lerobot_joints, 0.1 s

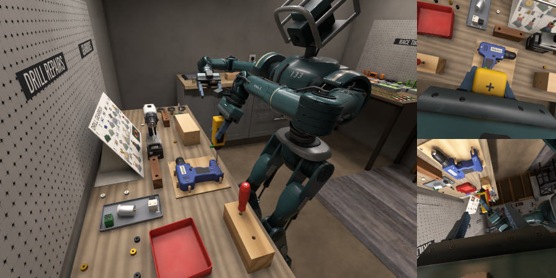R joints 71 77 -64 122 134 -54 -52, 379 -156 302, 9 86 -50, -100 10 -1, 77. L joints 99 32 -91 123 69 -89 91, 437 78 237, 48 0 -88, -1 -100 0, 42. Torso joints 426. Base. Camera 677 704 592, -28 -82 -50, -95 30 3
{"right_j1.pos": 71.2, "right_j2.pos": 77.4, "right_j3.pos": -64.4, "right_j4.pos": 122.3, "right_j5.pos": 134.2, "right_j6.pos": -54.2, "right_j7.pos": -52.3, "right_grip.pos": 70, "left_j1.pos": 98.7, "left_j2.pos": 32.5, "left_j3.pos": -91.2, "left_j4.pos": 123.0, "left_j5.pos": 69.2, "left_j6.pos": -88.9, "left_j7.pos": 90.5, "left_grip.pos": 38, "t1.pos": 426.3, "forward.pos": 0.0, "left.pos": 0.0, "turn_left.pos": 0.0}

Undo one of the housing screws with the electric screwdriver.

{"right_j1.pos": 71.3, "right_j2.pos": 77.5, "right_j3.pos": -64.3, "right_j4.pos": 122.4, "right_j5.pos": 134.2, "right_j6.pos": -54.2, "right_j7.pos": -52.2, "right_grip.pos": 70, "left_j1.pos": 98.2, "left_j2.pos": 29.6, "left_j3.pos": -92.0, "left_j4.pos": 119.2, "left_j5.pos": 68.4, "left_j6.pos": -87.8, "left_j7.pos": 89.9, "left_grip.pos": 29, "t1.pos": 425.5, "forward.pos": -0.1, "left.pos": 0.0, "turn_left.pos": 0.0}
